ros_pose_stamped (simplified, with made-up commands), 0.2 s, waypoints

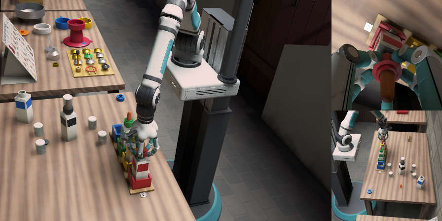R 373 379 180, 0 0 -100, -44 -90 0, 38, tips 0 -26 146, 25 -9 146, 17 22 146, -16 23 146, -26 -8 146. Base. Camera 737 1358 1093, -34 -75 -56, -94 34 11
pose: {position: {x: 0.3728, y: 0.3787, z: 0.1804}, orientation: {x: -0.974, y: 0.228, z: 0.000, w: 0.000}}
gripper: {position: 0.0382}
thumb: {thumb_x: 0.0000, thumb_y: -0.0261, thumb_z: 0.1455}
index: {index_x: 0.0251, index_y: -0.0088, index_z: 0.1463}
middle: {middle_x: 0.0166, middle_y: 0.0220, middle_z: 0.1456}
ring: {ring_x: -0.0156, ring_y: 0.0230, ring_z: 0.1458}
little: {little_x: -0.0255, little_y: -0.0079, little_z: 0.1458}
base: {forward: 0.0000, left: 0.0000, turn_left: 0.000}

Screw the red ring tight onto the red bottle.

pose: {position: {x: 0.3723, y: 0.3788, z: 0.1775}, orientation: {x: -0.973, y: 0.232, z: 0.000, w: 0.000}}
gripper: {position: 0.0389}
thumb: {thumb_x: 0.0000, thumb_y: -0.0270, thumb_z: 0.1455}
index: {index_x: 0.0261, index_y: -0.0088, index_z: 0.1463}
middle: {middle_x: 0.0166, middle_y: 0.0229, middle_z: 0.1456}
ring: {ring_x: -0.0156, ring_y: 0.0239, ring_z: 0.1458}
little: {little_x: -0.0265, little_y: -0.0079, little_z: 0.1458}
base: {forward: 0.0000, left: 0.0001, turn_left: 0.000}
